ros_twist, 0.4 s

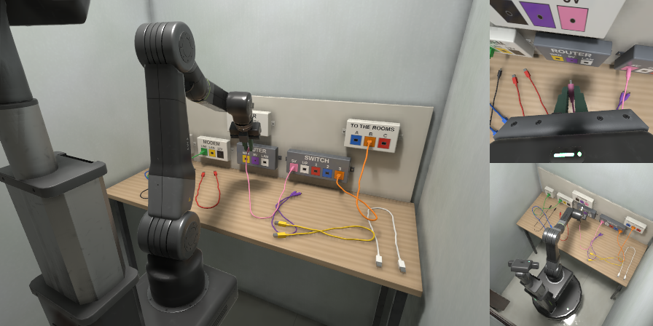R 574 42 180, 46 11 -88, 24 -97 0, 11. Base. Camera -345 -433 555, 81 43 -39, 46 -89 -2

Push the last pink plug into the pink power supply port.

twist: {linear: {x: 0.064, y: 0.027, z: 0.159}, angular: {x: 0.00, y: -0.02, z: -0.48}}
gripper: {position: 0.000}
cmd_vel: {linear: {x: 0.000, y: 0.000}, angular: {z: 0.000}}
